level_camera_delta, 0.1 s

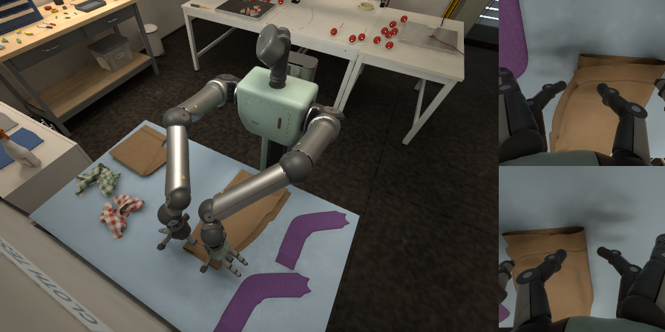R -260 946 340, -1 100 0, -87 -1 49, 48, tips 0 -33 145, 23 103 129, 0 32 147, -23 103 129. L -112 943 273, 0 100 0, -87 0 49, 48, tips 0 33 145, 23 -101 131, 0 -32 146, -23 -103 129. Base. Camera 1824, 0 80 60, 100 0 0

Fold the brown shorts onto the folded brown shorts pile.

R500505500500500500499t500500500i500500500m500500499r500500499 L501505500500500500499t500500500i500498498m500500500r500500500 B500500500
